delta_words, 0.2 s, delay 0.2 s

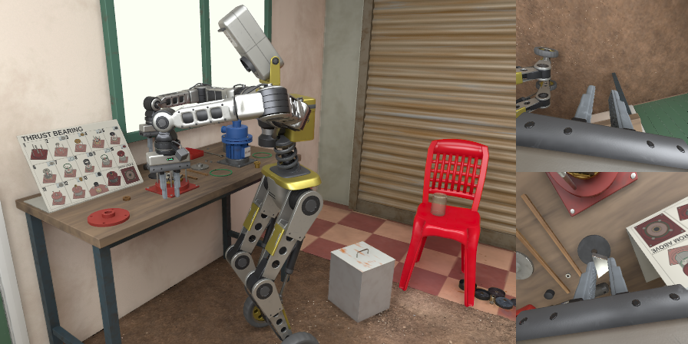R -463 464 1753, -4 100 -3, -76 -5 -65, 20. L -246 409 1076, 0 100 0, -91 0 -41, 24. Base. Camera 591, 0 31 95, 100 0 0

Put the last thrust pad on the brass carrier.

R right 70 up 33 near 64 tipnear 2 ccw 7 tipleft 1 close 10 L right 0 B500500500
